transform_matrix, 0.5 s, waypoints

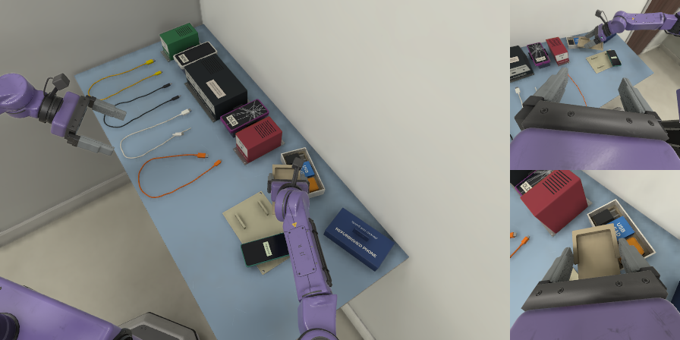R 657 -318 76, 71 24 -66, 32 -95 0, 83. L 500 76 320, 22 -84 -50, -97 -26 1, 94. Base. Camera 108 -416 1023, 49 18 -85, 34 -94 0
right matrix: 0.630 0.316 0.709 0.657 0.207 -0.949 0.239 -0.318 0.748 -0.004 -0.663 0.076; gripper: 0.083
left matrix: 0.138 -0.965 0.222 0.500 -0.477 -0.262 -0.839 0.076 0.868 0.010 -0.497 0.320; gripper: 0.094
base: 0.000 0.000 0.000

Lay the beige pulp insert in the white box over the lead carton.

right matrix: 0.528 0.590 0.610 0.687 0.385 -0.807 0.448 -0.336 0.757 -0.002 -0.654 0.078; gripper: 0.081
left matrix: 0.139 -0.965 0.222 0.500 -0.477 -0.261 -0.839 0.076 0.868 0.011 -0.497 0.320
